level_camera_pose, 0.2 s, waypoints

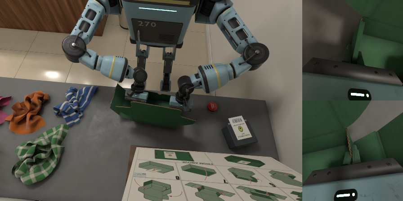R -65 859 349, -14 72 -68, -98 0 19, 2. L 164 870 328, -7 90 -44, -98 1 18, 9. Base. Camera 896, 3 90 44, 100 -3 0
R484715337486572432402500519002 L541718332493590456402501518009 B500500500

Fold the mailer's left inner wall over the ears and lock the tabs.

R484716337486571431402500519000 L541723332494589455402503518007
